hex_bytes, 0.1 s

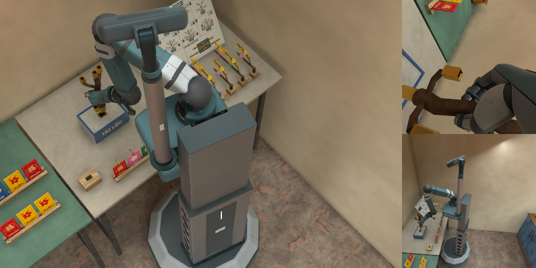R -419 1898 1227, -23 67 71, -96 -2 -29, 21, tips 14 28 124, 21 64 125, 4 63 125. Base. Camera 2172, 0 88 48, 100 1 0

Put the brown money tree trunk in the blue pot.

8007FA803800800800F0580080080080080080080080080087C800818
